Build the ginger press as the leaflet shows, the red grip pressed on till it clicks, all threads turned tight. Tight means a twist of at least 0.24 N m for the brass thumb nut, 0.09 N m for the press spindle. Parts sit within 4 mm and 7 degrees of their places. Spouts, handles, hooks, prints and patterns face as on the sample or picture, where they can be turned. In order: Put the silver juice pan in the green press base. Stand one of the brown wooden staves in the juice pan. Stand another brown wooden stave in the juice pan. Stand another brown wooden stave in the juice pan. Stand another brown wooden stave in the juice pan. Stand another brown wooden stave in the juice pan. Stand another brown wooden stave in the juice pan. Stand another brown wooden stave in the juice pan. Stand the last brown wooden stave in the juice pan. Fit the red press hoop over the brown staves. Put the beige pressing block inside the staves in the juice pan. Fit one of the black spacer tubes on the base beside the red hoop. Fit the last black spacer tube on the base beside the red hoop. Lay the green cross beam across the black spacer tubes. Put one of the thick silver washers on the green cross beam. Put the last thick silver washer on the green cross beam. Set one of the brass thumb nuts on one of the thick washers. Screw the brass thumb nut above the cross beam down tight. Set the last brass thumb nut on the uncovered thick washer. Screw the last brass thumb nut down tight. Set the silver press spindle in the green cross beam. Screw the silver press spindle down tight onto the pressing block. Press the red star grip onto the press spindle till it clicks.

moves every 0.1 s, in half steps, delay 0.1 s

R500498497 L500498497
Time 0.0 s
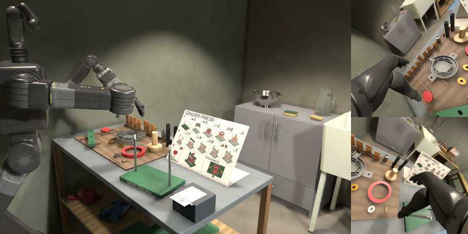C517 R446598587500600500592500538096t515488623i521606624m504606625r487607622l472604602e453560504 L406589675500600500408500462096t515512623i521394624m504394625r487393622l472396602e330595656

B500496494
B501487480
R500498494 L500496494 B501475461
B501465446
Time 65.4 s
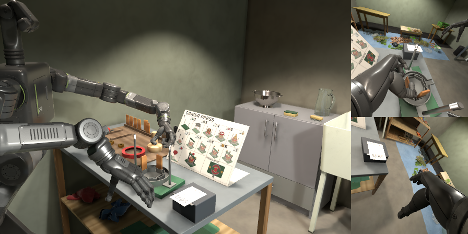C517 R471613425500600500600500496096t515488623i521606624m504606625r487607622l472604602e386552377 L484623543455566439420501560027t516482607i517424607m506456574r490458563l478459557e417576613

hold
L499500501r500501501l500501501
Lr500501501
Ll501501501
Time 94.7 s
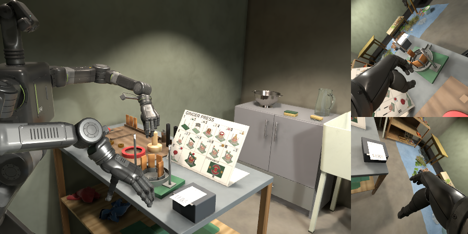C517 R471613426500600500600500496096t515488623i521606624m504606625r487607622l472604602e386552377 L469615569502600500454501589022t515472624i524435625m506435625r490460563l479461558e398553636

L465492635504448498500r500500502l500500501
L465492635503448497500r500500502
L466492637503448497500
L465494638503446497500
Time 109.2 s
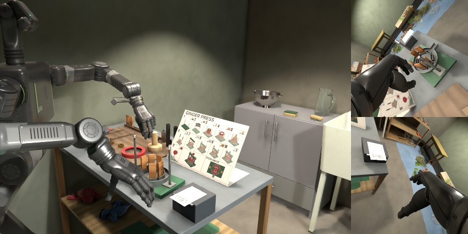C517 R471613425500600500600500496096t515488623i521606624m504606625r487607622l472604602e386551377 L467615563512599507442502582023t515472625i523434626m506434625r490459566l479461559e400551635

L465492641500454500500
L463494639501454501500
L463494639501454501500
L463494639501456501500
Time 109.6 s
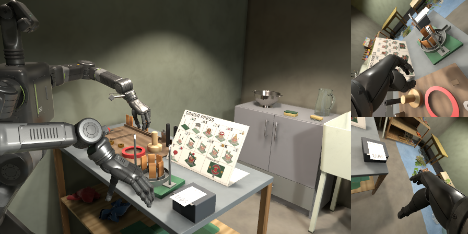C517 R471613425500600500600500496096t515488623i521606624m504606625r487607622l472604602e386552377 L460613591510599510420502559023t515472625i523434626m506434625r490460566l479461559e377551646

L463498639501456501500
L465504638500456500500
L465512638500454500500
L466518637501454501500
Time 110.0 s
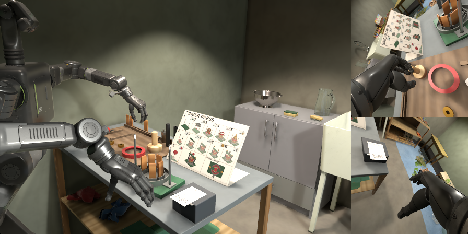C517 R471613425500600500600500496096t515488623i521606624m504606625r487607622l472604602e386552377 L452614619506599512405502532023t515472625i523434626m506434625r490460566l479461559e357551650

L466522637501456501500
L468526638501456501500
L466526639500456500500
L466526637500456500500
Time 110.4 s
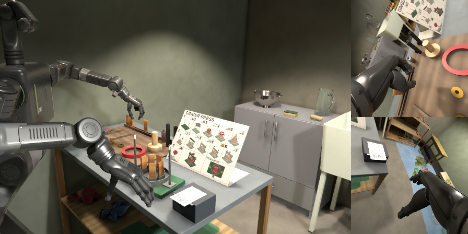C517 R471613425500600500600500496096t515488623i521606624m504606625r487607622l472604602e386552377 L445618646501599513400501501023t515472625i523434626m506434625r490460566l479461559e346551649

L466526637501456501500
L466526637501456501500
L466526637501454501500
L466526637500454500500
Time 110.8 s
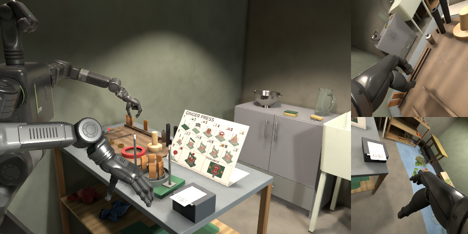C517 R471613426500600500600500496096t515488623i521606624m504606625r487607622l472604602e386552377 L437624674497599513404500471023t515472625i523434626m506434625r490460566l479461559e343551649

L468524635501456501500
L468524635501456501500
L470522624501460501500
L478518595503468500500e544508503
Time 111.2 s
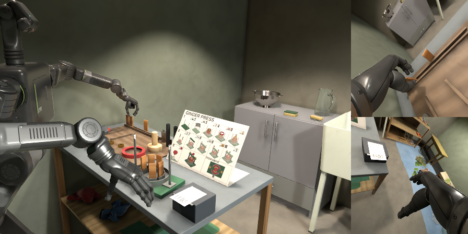C517 R471613426500600500600500496096t515488623i521606624m504606625r487607622l472604602e386552377 L430629701492599511418499443023t515472625i523434626m506434625r490460566l479461559e348552649

L486512564503478500500e534504502
L495504531e521500501
hold
hold
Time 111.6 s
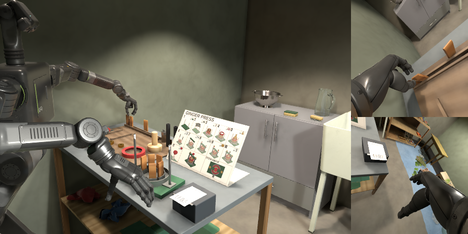C517 R471613426500600500600500496096t515488623i521606624m504606625r487607622l472604602e386551377 L427632713491599510426500433023t515472625i523434626m506434625r490460566l479461559e355553650

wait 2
L501498499
hold
L504498496
hold
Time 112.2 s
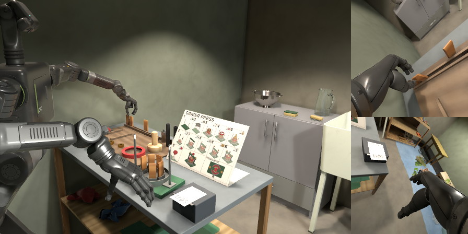C517 R471613426500600500600500496096t515488623i521606624m504606625r487607622l472604602e386551377 L427632713491599511426500433023t515472625i523434626m506434625r490460566l479461559e355553650

hold
hold
L501506499
L503516497500498500500
L503526497
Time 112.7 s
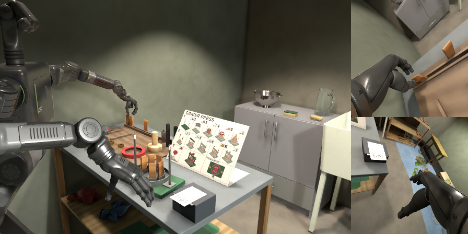C517 R471613426500600500600500496096t515488623i521606624m504606625r487607622l472604602e386551377 L427632712491599511426500433023t515472625i523434626m506434625r490460566l479461559e355553650

L501530499
L500526500
L501516499
L501506499
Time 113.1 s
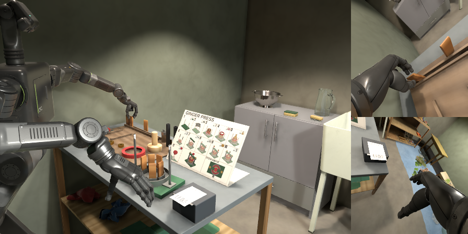C517 R471613426500600500600500496096t515488623i521606624m504606625r487607622l472604602e386551377 L428638712491599510426500432023t515472625i523434626m506434625r490460566l479461559e358555649

hold
hold
Lt500497500i500504500m500503500
Lt500494500i500506500m500505500
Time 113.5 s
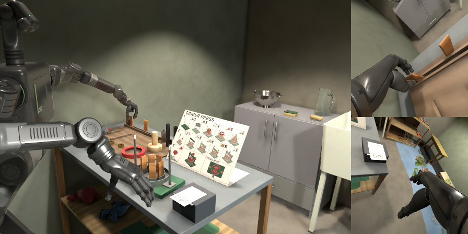C517 R471613426500600500600500496096t515488623i521606624m504606625r487607622l472604602e386551377 L428639712491599510426500432023t515472625i523434626m506435625r490460566l479461559e358555649

Li500506500m500505500
Lt500495500i500506500m500506500
Lt500495500i500506500m500505500
Lt500495500i500506500m500506500
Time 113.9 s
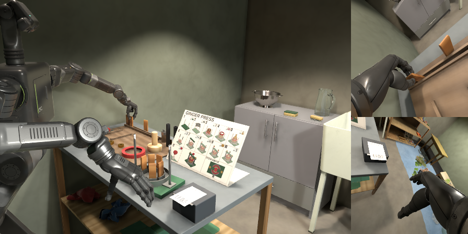C517 R471613426500600500600500496096t515488623i521606624m504606625r487607622l472604602e386551377 L428639712491599510426500432010t515466625i523442626m506441626r490460566l479461559e358555649

Lt500495500i500507500m500506500
Lt500498499i500503499m500501499
Lt501489496i499506497m500504497r500500499l500500499
Lt502481492i498509495m500507495r500500497l501500497
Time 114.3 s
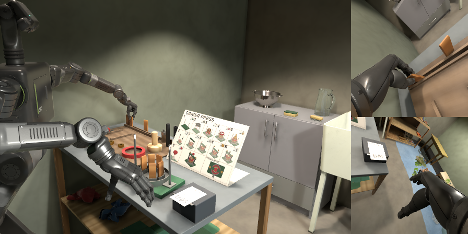C517 R471613426500600500600500496096t515488623i521606624m504606625r487607622l472604602e386551377 L428639712491599510426500432006t515466625i524446627m506444626r490460566l479461559e358555649

L500498500t503476490i497510494m499509495
L500486500i497511495m499509496r500500497
L500470497t502479492i497512495r500500497l501499497
L501442496
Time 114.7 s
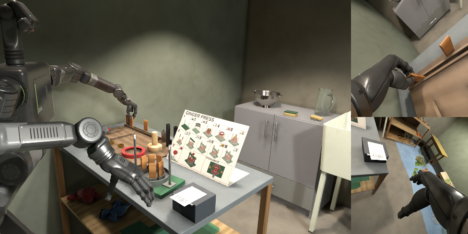C517 R471613426500600500600500496096t515488623i521606624m504606625r487607622l472604602e386551377 L428637712491599510426500432003t515462624i524444626m506444625r490460563l479461556e358555649

L504422487i497513495m500510495r500500497
L515418461500504500500r500499497l500500498
L525432430501508501500
L537452397501512501500
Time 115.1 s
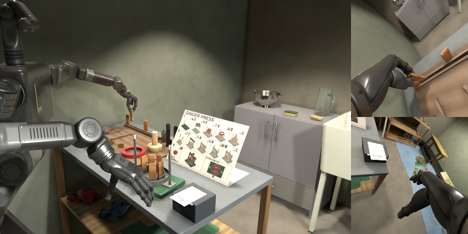C517 R471613426500600500600500496096t515488623i521606624m504606625r487607622l472604602e386551377 L429624708491599511425500434003t515463624i523445626m507444625r490460559l479460553e351552650

L547468376501512501500r500499498l500499498
L551476366501514501500
L551478363503514503500
L551480363503514503500t503479492r499499499l500499499
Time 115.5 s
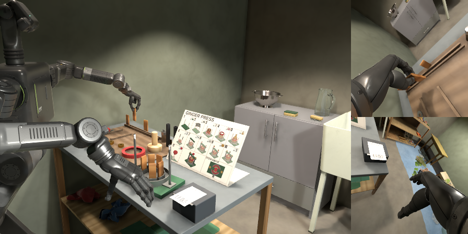C517 R471613426500600500600500496096t515488623i521606624m504606625r487607622l472604602e386551377 L438617684491599513420501440003t515463624i523445626m507444625r490459557l479459551e347551649

L551480363501514501500
L552480364501514501500
Re499500499 L551478366501514501500r500499499e558492500
L551478363501514501500
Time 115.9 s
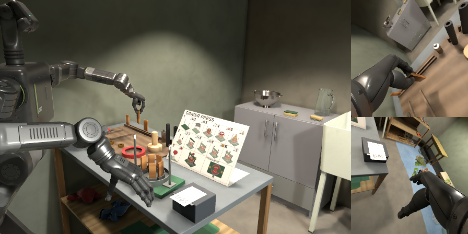C517 R471613426500600500600500496096t515488623i521606624m504606625r487607622l472604602e386551377 L448613657492598516415501448003t515463624i523445626m507444625r490458556l478459551e353551650

L548476366503514500500
L542482363503514503500
L538480362503514503500
L525480361501512501500e591488477
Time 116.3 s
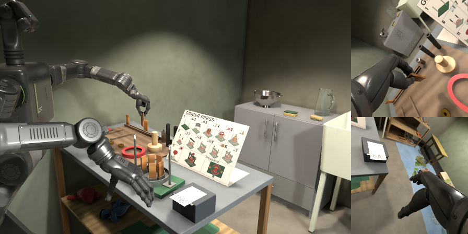C517 R471613425500600500600500496096t515488623i521606624m504606625r487607622l472604602e386552377 L457609630493598519410502457003t515463624i523445626m507444625r490457556l478459551e368550648

L515480357503514500500e591484471
L508480358503512500500
L508480356503514500500
L507480357501512501500
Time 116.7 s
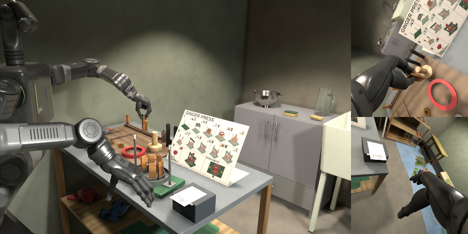C517 R471613425500600500600500496096t515488623i521606624m504606625r487607622l472604602e386552377 L461605602495597522407503465003t515463624i523445626m507444625r490457556l478459551e386547643

L507480357501512501500e606486433
L507480357501512501500e606484418
L507480357503514500500e600482407
L505482358503514500500e594486396
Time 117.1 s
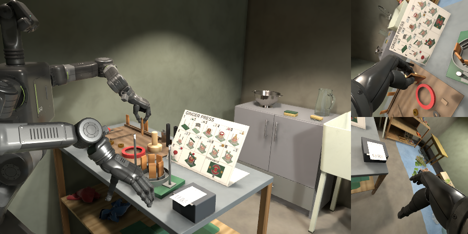C517 R471613425500600500600500496096t515488623i521606624m504606625r487607622l472604602e386552377 L463601573496597524404503473003t515463624i523445626m507444625r490457556l478459551e407545630

L505480358503512500500e587488386
L505480358503512500500e577488379
L505484361501512499500e564490378
L503502381500512500500
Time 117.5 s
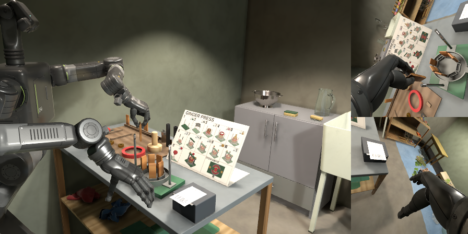C517 R471613425500600500600500496096t515488623i521606624m504606625r487607622l472604602e386552377 L464598544498596527402503482003t515463624i523445626m507444625r490457556l478459551e425543608

L502528405500510500500
L502568446
L500600477
L499612499e504562484
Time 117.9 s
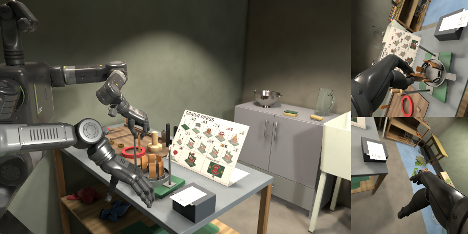C517 R471613425500600500600500496096t515488623i521606624m504606625r487607622l472604602e386552377 L465606527499596528401503487003t515463624i523445626m507444625r490457556l478459551e433546590

L499606501e501556487
L499576501e500540492
L499548501
L497520500
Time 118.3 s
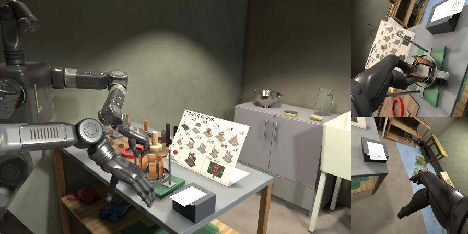C517 R471613425500600500600500496096t515488623i521606624m504606625r487607622l472604602e386552377 L465625527499596527401503487003t515463624i523445626m507444625r490457556l478459551e433557587

hold
hold
L499498504
hold
L499500504504502498500
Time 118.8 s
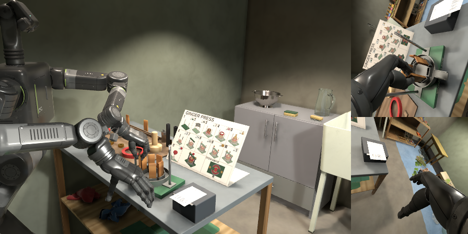C517 R471613425500600500600500496096t515488623i521606624m504606625r487607622l472604602e386552377 L465627527500596527401503487003t515463624i523445626m507444625r490457556l478459551e433559587

L499504504508502497500
L497506503508502497500
L497506503
L497506503
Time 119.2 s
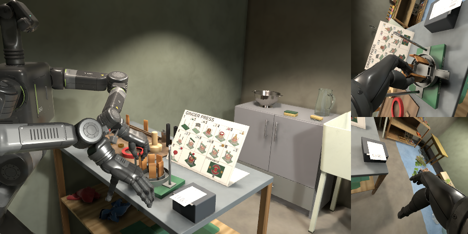C517 R471613425500600500600500496096t515488623i521606624m504606625r487607622l472604602e386552377 L465628528501595531401505488003t515463624i523445626m507444625r490457556l478459551e433559586

L499506504
L499504501
hold
L499498499
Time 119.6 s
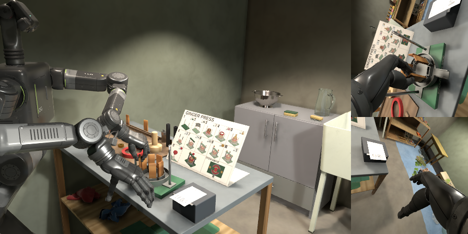C517 R471613425500600500600500496096t515488623i521606624m504606625r487607622l472604602e386552377 L465629528501595532401505488003t515463624i523445626m507444625r490457556l478459551e433560585

L500498497
L500498500
L499500504494500500500
L499504510489500500500
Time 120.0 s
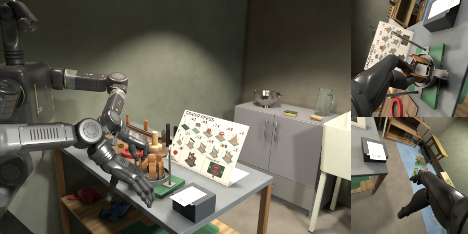C517 R471613425500600500600500496096t515488623i521606624m504606625r487607622l472604602e386552377 L465629527501595532401505488003t515463624i523445626m507444625r490457556l478459551e433560585

L499508516484500502500
L500510517484500502500
L499510516484500502500
L499512510489500500500
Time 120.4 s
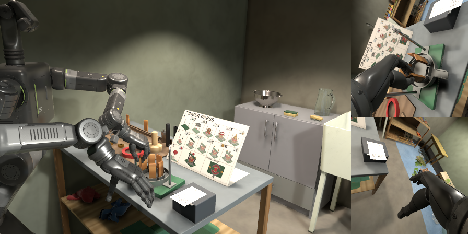C517 R471613425500600500600500496096t515488623i521606624m504606625r487607622l472604602e386552377 L466631529501597523401503488003t515463624i523445626m507444625r490457556l478459551e432561591

L500514506494500500500
L500512503
L499506501
hold
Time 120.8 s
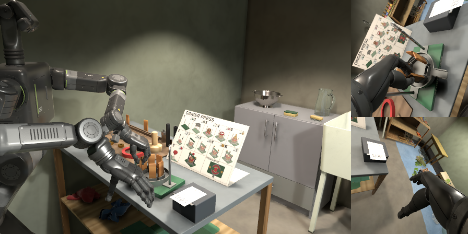C517 R471613425500600500600500496096t515488623i521606624m504606625r487607622l472604602e386552377 L466634530500598518401502488003t515463624i523445626m507444625r490457556l478459551e430564594

hold
hold
hold
L497498503
L496500504
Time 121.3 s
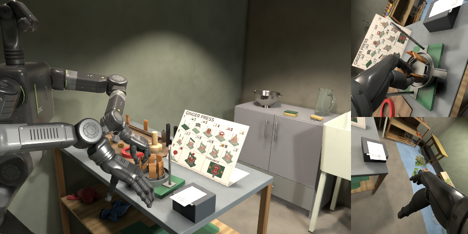C517 R471613425500600500600500496096t515488623i521606624m504606625r487607622l472604602e386552377 L466634530500598518401503488003t515463624i523445626m507444625r490457556l478459551e430564594

hold
hold
hold
L499498504t502488496i499507497m499505498
Lt500499500i500501500m500501500e503490497
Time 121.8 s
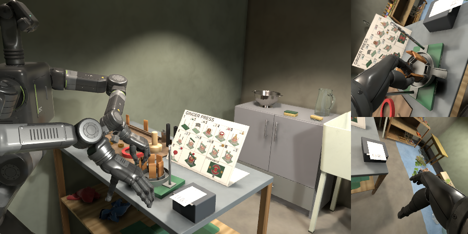C517 R471613425500600500600500496096t515488623i521606624m504606625r487607622l472604602e386552377 L465634530500598518401503488003t515463624i523445626m507444625r490457556l478459551e430564594

Lt500501500i500499500m500499500
L499496501t500501500i499498500m500498500
L499486501t500502500i499498500m500498500
L499468501i500497500m500497500
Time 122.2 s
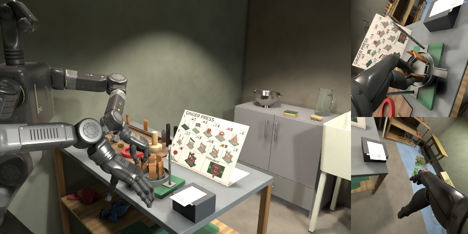C517 R471613425500600500600500496096t515488623i521606624m504606625r487607622l472604602e386552377 L465634531500598518401502488007t515465625i524443626m507443625r490457556l478459551e430562594

L499436501t500507500i500491500m500493500r500502502l500501502
L499408501t500506500i500493500r500502506l500502505
L500382503m500495500r500500505l500501504e500434514
L497378509i500499499r500501504l501501506e497430514
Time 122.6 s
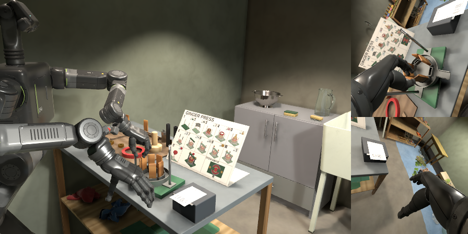C517 R471613425500600500600500496096t515488623i521606624m504606625r487607622l472604602e386552377 L465623530500598518401503488019t515470625i523436626m507437625r490459558l478460553e430557596

L492394528499498501500r500500502e488438530
L484424557499494501500r500500502l501501504e476454554
L477458597497490500500i501500500r500500502l500500502
L470486624497488500500r500500502
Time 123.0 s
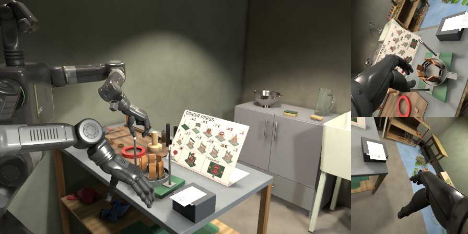C517 R471613425500600500600500496096t515488623i521606624m504606625r487607622l472604602e386552377 L464603536500598518401502486022t515472625i523435625m507435625r490459563l479461558e428545602

L466504642497488500500r500500502
L466504642497488500500r500500502e405504617
L465504641497486500500e391502609
L465504641496486499500e376504600
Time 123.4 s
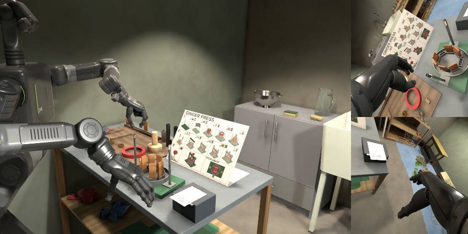C517 R471613426500600500600500496096t515488623i521606624m504606625r487607622l472604602e386552377 L458601561499599515402502478022t515472625i524435625m507435625r490459565l478461559e412545625

L465506641496486499500e365510589
L465506644497488500500e357510577
L466506645497488500500
L468506644497486500500
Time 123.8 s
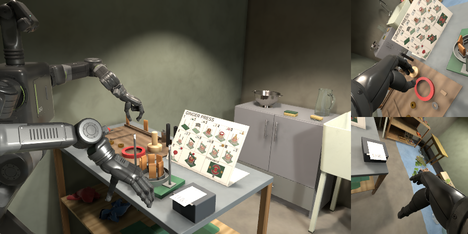C517 R471613425500600500600500496096t515488623i521606624m504606625r487607622l472604602e386552377 L451603589498599512405502469022t515472625i524435625m507435625r490459566l478461559e386547643

L466506642497486500500
L466508642497486500500
L468514641496486499500
L468522641496486499500
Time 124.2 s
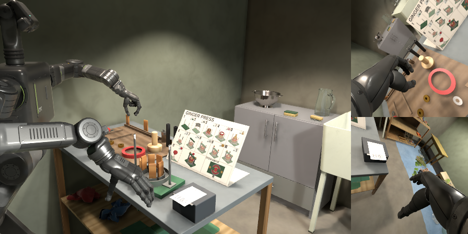C517 R471613425500600500600500496096t515488623i521606624m504606625r487607622l472604602e386551377 L444604617497599510408501461022t515472625i524435625m507435625r490459566l478461559e358550650

L468530638496488499500
L469534639497488497500
L469536636499486499500e447506491
L469538636499486499500e463508492
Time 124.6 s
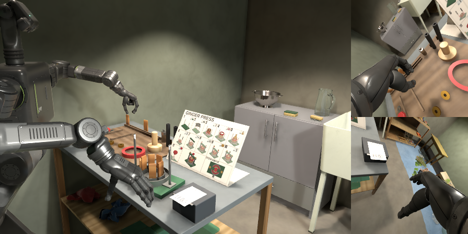C517 R471613425500600500600500496096t515488623i521606624m504606625r487607622l472604602e386551377 L437610645498600506412501453022t515472625i524435625m507435625r490459566l478461559e340551649

L470538635497488497500e477506495
Re500498500 L468536638497488497500e489502497
L468536638497486497500
L469538636499486499500
